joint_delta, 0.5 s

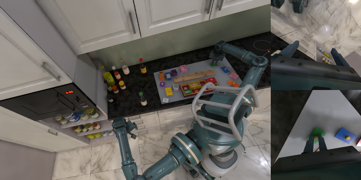R joints -53 105 45 76 101 -83 -115, 428 -563 34, -1 0 -100, -93 -37 1, 17. L joints 5 111 14 108 116 -101 23, 336 421 205, 0 0 -100, 0 100 0, 110. Torso joints 270. Base. Camera -18 378 1118, 55 -17 -82, -57 -80 -21

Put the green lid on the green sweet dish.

R524500503505497475505483 L501499499500500500500500 B500500500
